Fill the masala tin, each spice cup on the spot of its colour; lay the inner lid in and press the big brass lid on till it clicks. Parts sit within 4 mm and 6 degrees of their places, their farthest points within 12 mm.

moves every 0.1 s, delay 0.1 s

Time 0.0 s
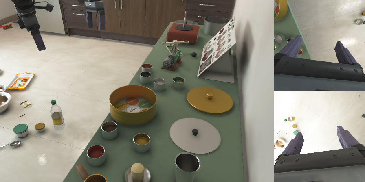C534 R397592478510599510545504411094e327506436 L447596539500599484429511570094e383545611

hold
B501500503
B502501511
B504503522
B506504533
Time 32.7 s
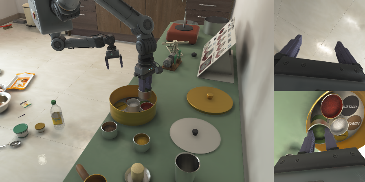C534 R510649469500600500433500426030e451530470 L458704633512599489401511493094e361654633

R500522500
R500512500500500500497
R501506500
R500503500
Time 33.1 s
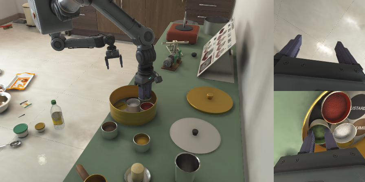C534 R510656469500600500433500426030e454535469 L458704633512599489401511493094e361654633

R500501500
hold
hold
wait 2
R500494500
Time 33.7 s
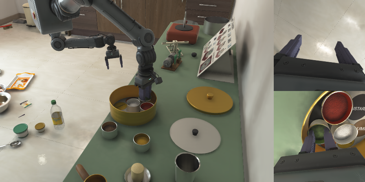C534 R510657469500600500433500426027e454535469 L458704633512599489401511493094e361654633

R500486500
R500474500
R500466501500500500485
R501473508
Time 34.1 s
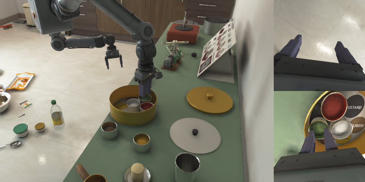C534 R510646469500600500433500426027e450528470 L458704633512599489401511493094e361654633

R501486517
R502495530
R503500542
R503502549
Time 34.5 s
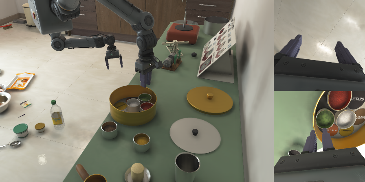C534 R511642482500600500433500426012e451527472 L458704633512599489401511493094e361654633

R502501551501501500500
R503500551e516508505
R503500550
R503501551
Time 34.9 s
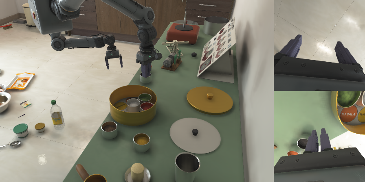C534 R512643504500600500432500426012e458531473 L458704633512599489401511493094e361654633

R503501551
R503501551e527507518
R503500551500501500500
R504500551
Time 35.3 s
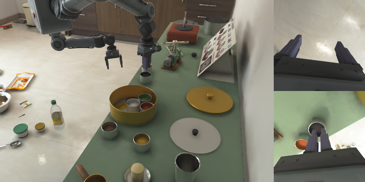C534 R513643527500600500432500427012e469534481 L458704633512599489401511493094e361653633

R504501550
R503504547
R502508540
R501511526
